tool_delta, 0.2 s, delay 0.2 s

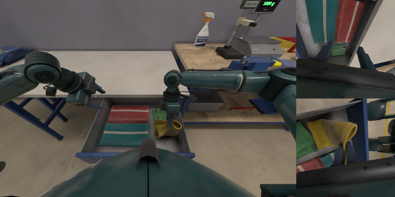R 97 409 236, 1 92 -40, 0 -40 -92, 7. L -208 312 299, 24 90 35, 2 -37 93, 64. Base. Head 0 46. Camera 1257, 0 72 70, 100 0 0

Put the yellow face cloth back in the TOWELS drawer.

R500514518500500500499 L500500500 B500500500 E500500
